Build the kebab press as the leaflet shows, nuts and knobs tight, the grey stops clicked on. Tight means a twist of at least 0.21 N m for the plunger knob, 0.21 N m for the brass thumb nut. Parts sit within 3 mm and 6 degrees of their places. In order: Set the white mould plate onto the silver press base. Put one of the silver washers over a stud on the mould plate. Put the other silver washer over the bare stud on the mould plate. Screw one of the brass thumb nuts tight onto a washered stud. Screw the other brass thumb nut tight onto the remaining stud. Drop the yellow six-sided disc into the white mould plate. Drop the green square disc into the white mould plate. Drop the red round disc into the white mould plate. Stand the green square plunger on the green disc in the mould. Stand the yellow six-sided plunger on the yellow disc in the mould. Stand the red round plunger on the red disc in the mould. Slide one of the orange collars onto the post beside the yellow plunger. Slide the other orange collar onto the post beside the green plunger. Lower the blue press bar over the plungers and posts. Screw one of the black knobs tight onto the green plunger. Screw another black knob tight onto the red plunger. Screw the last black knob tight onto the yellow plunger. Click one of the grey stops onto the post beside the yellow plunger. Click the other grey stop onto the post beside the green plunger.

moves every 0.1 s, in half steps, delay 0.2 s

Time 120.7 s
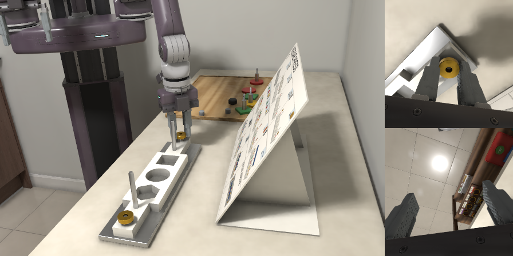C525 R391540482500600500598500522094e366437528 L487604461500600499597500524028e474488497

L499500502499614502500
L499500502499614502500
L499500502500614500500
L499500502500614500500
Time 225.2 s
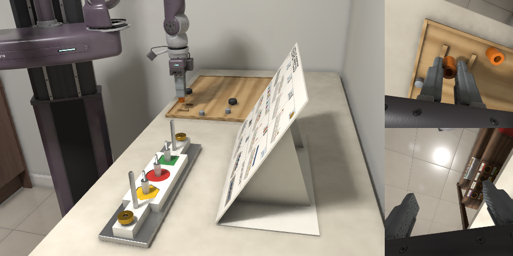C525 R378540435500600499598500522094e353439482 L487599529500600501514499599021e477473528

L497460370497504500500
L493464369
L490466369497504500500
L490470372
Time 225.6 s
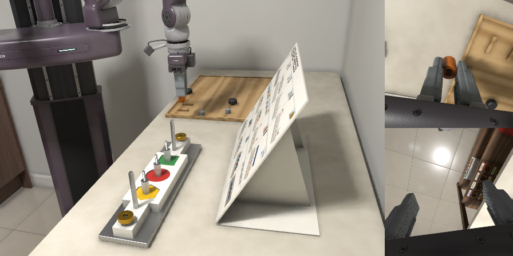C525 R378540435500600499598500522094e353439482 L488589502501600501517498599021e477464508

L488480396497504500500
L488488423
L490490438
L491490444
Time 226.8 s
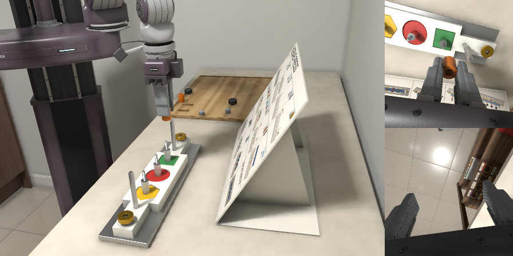C525 R378540434500600499598500522094e353439482 L481577434501600501523499597021e464459467

L465496370497504500500
L464502378
L464510396
L464516420
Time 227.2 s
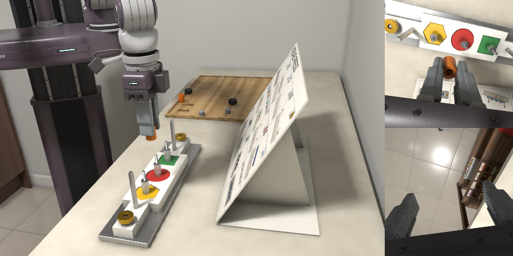C525 R378540435500600499598500522094e353439482 L474575407501600500526499597021e459468456

L470518447497502500500
L478516470
L488510487
hold
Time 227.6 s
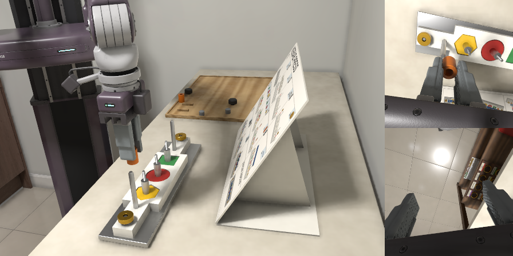C525 R378540434500600499598500522094e352439482 L467579392500600500527500596021e454480447

L498498499
hold
hold
L500500503
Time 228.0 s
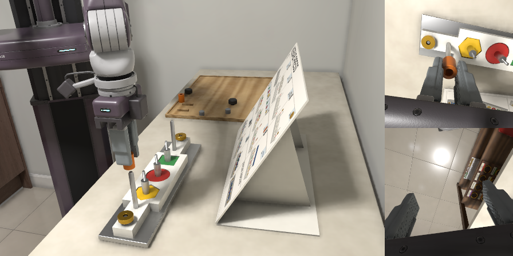C525 R378540435500600500598500522094e352439482 L466580390500600499526501596021e453482446

L502504501
L500506500
L500508500
L500510500
L500510500
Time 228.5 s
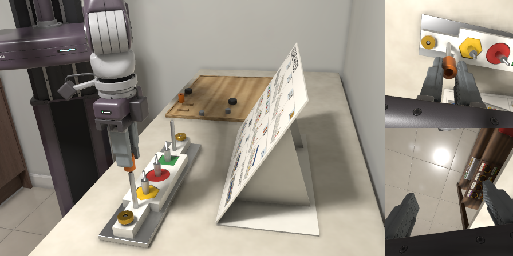C525 R378540435500600500598500522094e352439482 L467581390500600499526500596021e453483445

L499508502
L500506503
hold
L499500502
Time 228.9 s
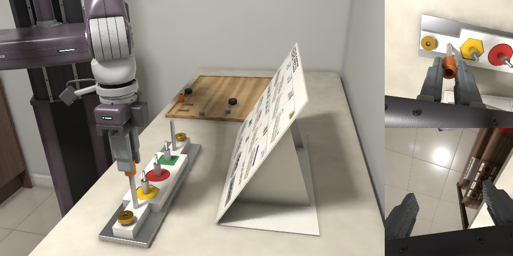C525 R378540435500600500598500522094e352439482 L467583390500600499526500596021e454484445

hold
hold
L499500502
L499508502
L499520502
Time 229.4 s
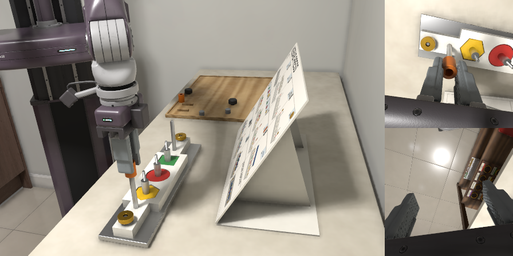C525 R378540435500600500598500522094e352439482 L467584390500600499526501596021e454485445

L499536502
L499546502
L500550503
L500550503
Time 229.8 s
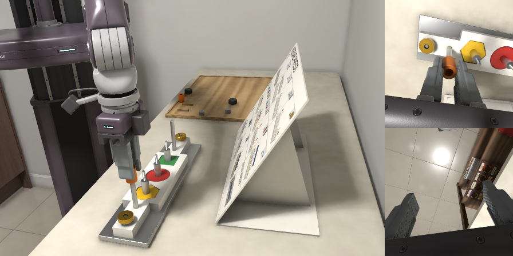C525 R378540435500600499598500522094e352439482 L467588390500600499526500596021e454488444

L499544502
L499538502
L499524502
L499512502500500500510
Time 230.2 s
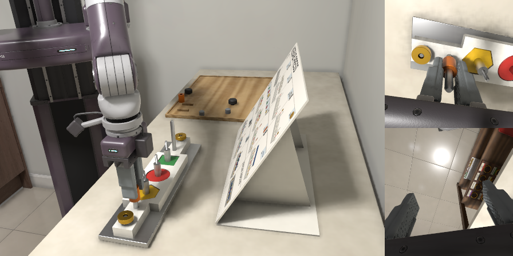C525 R378540435500600500598500522094e352439482 L467599390500600500526500596021e454496442

L499504502500500500509
hold
hold
hold
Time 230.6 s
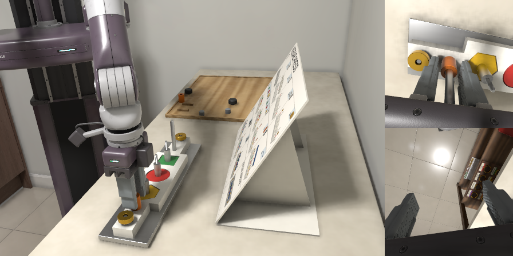C525 R378540435500600500598500522094e352439482 L467603390500600500526500596030e454500441

hold
L500486503
L500472503
L499450502
L502434504
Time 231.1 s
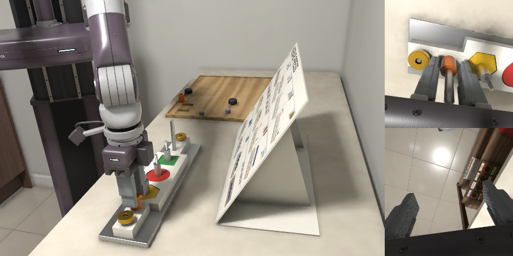C525 R378540435500600500598500522094e352439482 L467601390500600500526500596030e454499441

L515422516
L532420533500500500500
L550438568
L559460603502500501504
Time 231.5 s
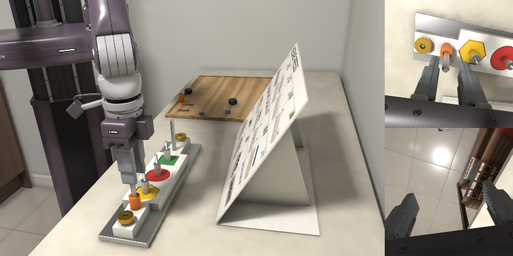C525 R378540435500600500598500522094e352439482 L469588392500600499527501596030e455488444

L556478624
L548490630
L540498634
L534502634
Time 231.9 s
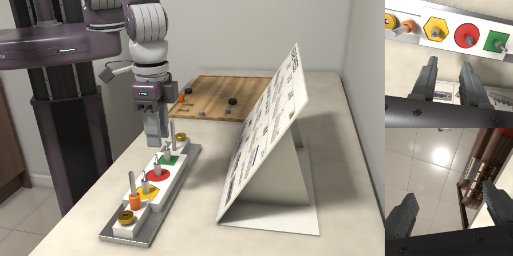C525 R378540435500600500598500522094e352439482 L480580412500600498527502596034e462472454

L528506634
L526510637
L523512637
L520514638
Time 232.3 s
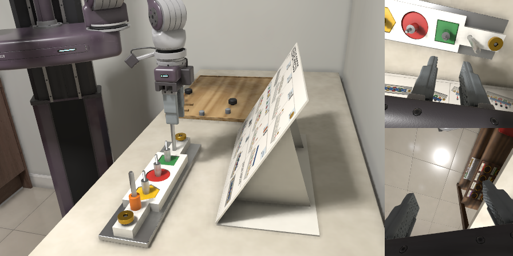C525 R378540435500600500598500522094e353439482 L487581440500600498527502596034e469463467

L517516638
L513516637
Re500502500 L511518635e556502563
Re499504502 L510520637e567508569
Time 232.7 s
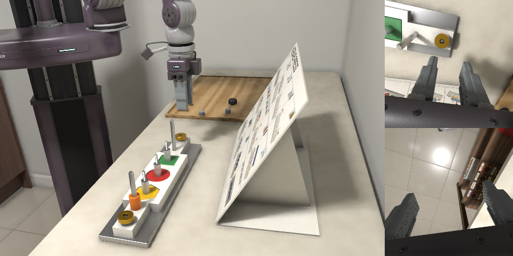C525 R378540435500600500598500522094e353439482 L492584468500600499527501596034e477460479

L506522638e569514585
L500524636500500500500e557520601
L501522635e544524613
L497524633e535526624
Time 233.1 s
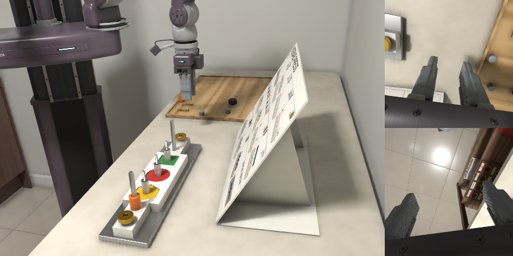C525 R379540435500600500598500522094e352439482 L494589496500600499527501596034e490461495

L493524632e524528633
L488526631e507528637
Re501498498 L482526626e493528632
L476526615e479528620
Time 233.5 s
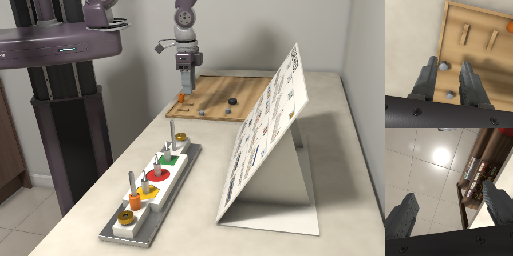C525 R379540435500600500598500522094e352439482 L494594524500600499527501596034e497466522

L472522592e474524599
L470518570e475522577
L475512547
L481508528
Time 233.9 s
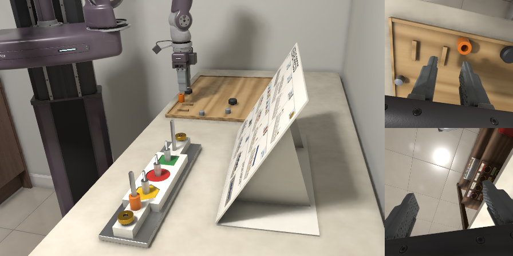C525 R378540435500600499598500522094e352439482 L489599546501600499527501596034e493472548

L488504511
hold
hold
hold
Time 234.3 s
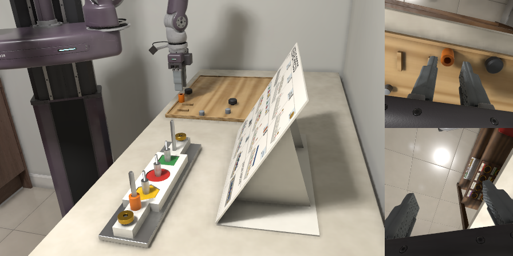C525 R378540435500600499598500522094e352439482 L485601552501600500527500596034e490474555

hold
hold
L498500499
hold
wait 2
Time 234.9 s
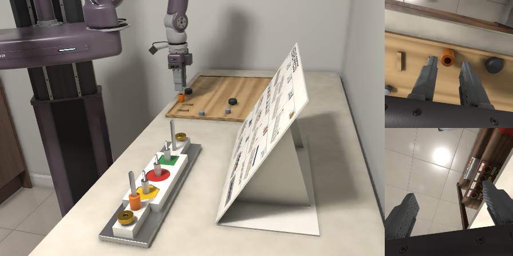C525 R378540435500600499598500522094e352439482 L485601552500600500526500596034e491474555

L498502499
L497508497
L497518497
L498524499
L498528499
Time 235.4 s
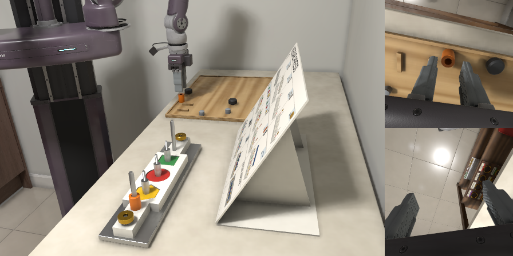C525 R378540435500600499598500522094e352439482 L485602551500600500526500596034e491475555

L498526499
L498518499
L498510499
L498504499
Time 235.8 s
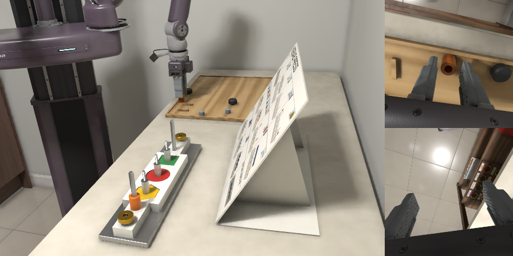C525 R379540435500600499598500522094e352439482 L485608551500600500526500596034e493481557

hold
hold
L498498499500500500466
hold
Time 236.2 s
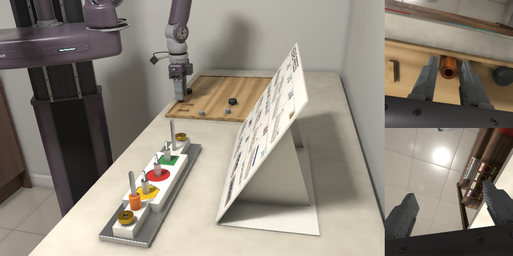C525 R378540435500600499598500522094e352439482 L485609551500600500526500596034e494483557

hold
hold
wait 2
L498486499
L500474497
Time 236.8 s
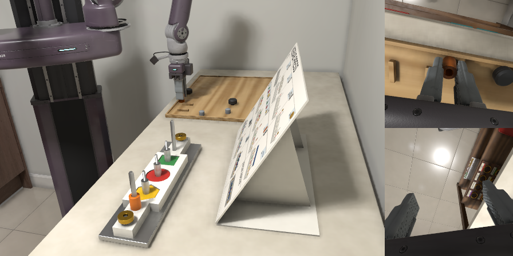C525 R378540435500600499598500522094e352439482 L485609551500600500526500596021e494483557

L510464482
L522456463
L529450437
L526448416
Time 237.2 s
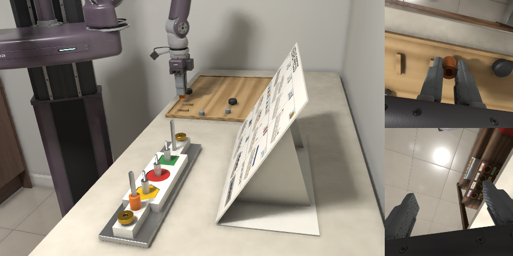C525 R378540435500600499598500522094e352439482 L487604549500600500526500596021e493478554

L522452402
L516456397
L510460394
L506464393
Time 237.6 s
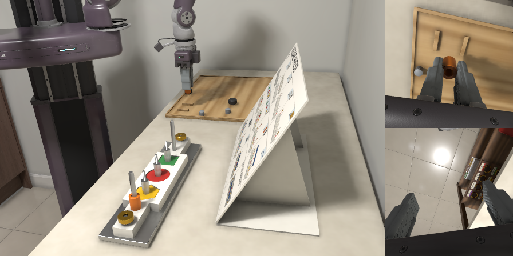C525 R379540435500600499598500522094e352439482 L493594531500600501526499596021e496468534

L504468392
L503472391
L500474391
L497476391
